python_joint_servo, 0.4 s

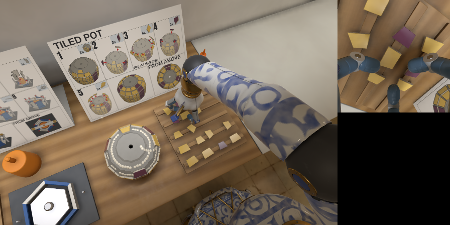R joints -23 43 -20 86 16 54 -3, 584 86 52, 0 -1 -100, 100 3 0, 41, tips 0 -28 133, 25 15 132, -25 14 133. Torso joints 483. Base. Camera 355 304 713, 34 -22 -91, -44 -90 5
arm.servo_j([-0.398, 0.755, -0.346, 1.495, 0.275, 0.939, -0.055])
arm.gripper.move(0.041)
arm.move_thumb(0.000, -0.028, 0.133)
arm.move_index(0.025, 0.015, 0.132)
arm.move_middle(-0.025, 0.014, 0.133)
torso.move(0.483)
base.move(0.000, 0.000, 0.000)

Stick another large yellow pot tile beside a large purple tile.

arm.servo_j([-0.401, 0.770, -0.350, 1.503, 0.286, 0.918, -0.061])
arm.move_index(0.025, 0.015, 0.133)
